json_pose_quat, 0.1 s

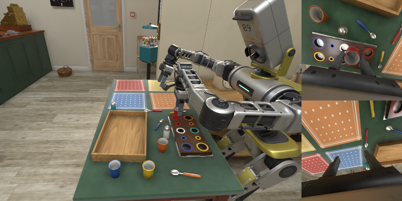R 430 -341 163, 32 1 -95, -2 100 0, 74. L 375 -56 126, 0 0 -100, -3 -100 0, 45. Base. Camera 589 629 543, -9 -88 -46, -100 8 4
{"right": {"position": [0.430, -0.341, 0.163], "rotation": [0.164, -0.011, 0.986, 0.003], "gripper": 0.074}, "left": {"position": [0.375, -0.056, 0.126], "rotation": [0.002, -1.000, 0.014, -0.001], "gripper": 0.045}, "base": [0.000, 0.000, 0.000]}

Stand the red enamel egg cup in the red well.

{"right": {"position": [0.449, -0.369, 0.163], "rotation": [0.192, -0.013, 0.981, 0.003], "gripper": 0.069}, "left": {"position": [0.365, -0.098, 0.122], "rotation": [-0.003, -1.000, 0.018, -0.002], "gripper": 0.041}}
